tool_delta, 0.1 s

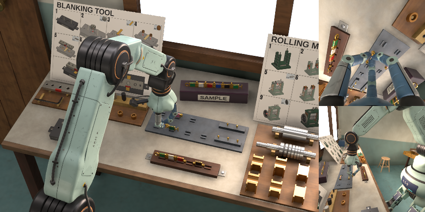R -53 1307 1157, -1 100 -1, 31 1 95, 0, tips 0 -11 146, 5 4 146, -6 3 146. Camera 2171, -4 73 69, 100 5 0

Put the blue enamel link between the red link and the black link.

R458468499502500500506t500516491i483489487m519489486
